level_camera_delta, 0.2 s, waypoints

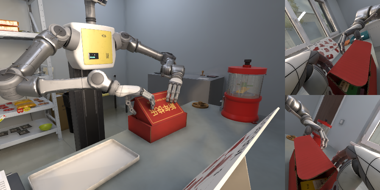R 0 239 681, 41 89 18, 91 -41 -6, 70, tips 12 8 134, 25 94 135, 7 94 135, -11 94 132. L 137 241 794, -25 89 -37, 10 41 91, 70, tips 12 -8 134, 25 -95 135, 6 -94 135, -12 -94 131. Base. Camera 1165, 0 25 97, 100 0 0

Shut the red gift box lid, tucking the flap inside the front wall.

R500501499500500500497t500502500i499497501m500500500r500499500 L500501500500500500496t500499500i500503500m500500500r500500500 B500500500
